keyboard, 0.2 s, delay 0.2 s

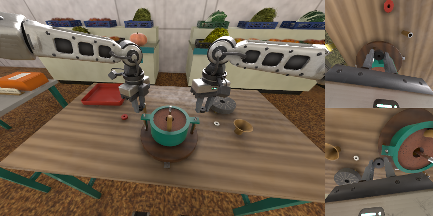R 158 284 319, 0 100 0, -98 0 -21, 28. L -95 297 343, 0 100 0, 50 0 87, 28. Base. Head 3 41. Camera 438, 0 66 75, 100 0 0

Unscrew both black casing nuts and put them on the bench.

R> d10 f11 w9 e8 x28 L> a8 f15 w10 e8 x28
